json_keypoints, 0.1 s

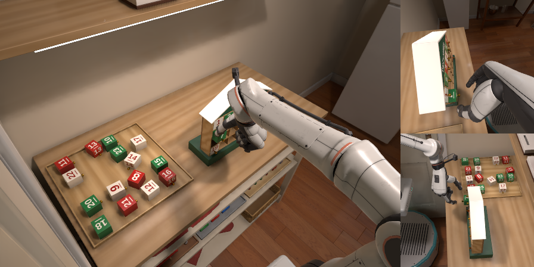R 536 -140 208, 54 17 -82, -33 -86 -39, 40, tips 21 24 176, 21 109 178, 9 62 103, -14 58 90, -31 57 81. Base. Camera 89 345 852, 55 -44 -71, -58 -81 6
{"arm": {"points": [471.8, -160.9, 307.2, 546.2, -114.4, 220.0, 526.8, -165.9, 196.5], "thumb": [20.7, 24.3, 176.0], "index": [21.3, 108.8, 177.8], "middle": [8.5, 62.1, 103.1], "ring": [-13.9, 58.0, 90.4], "little": [-31.2, 56.8, 80.9]}, "base": [0.0, 0.0, 0.000]}

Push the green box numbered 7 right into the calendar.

{"arm": {"points": [467.5, -161.8, 325.2, 550.9, -113.6, 247.6, 519.6, -152.2, 213.4], "index": [21.3, 108.1, 177.8], "middle": [8.7, 62.0, 104.6], "ring": [-13.9, 57.8, 92.6], "little": [-30.1, 56.8, 82.9]}}
